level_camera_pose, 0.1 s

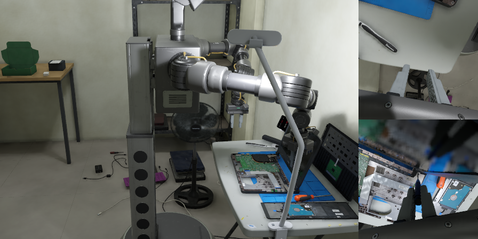R 478 675 1241, 1 100 -1, 61 -1 -79, 11. L 308 688 1702, 0 100 0, -100 0 -9, 33. Base. Camera 803, 0 36 93, 100 -1 0
R620669560501600499561499421011 L577672675500600500400500491033 B500500500

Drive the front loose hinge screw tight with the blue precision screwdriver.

R620670560499600499518500402000
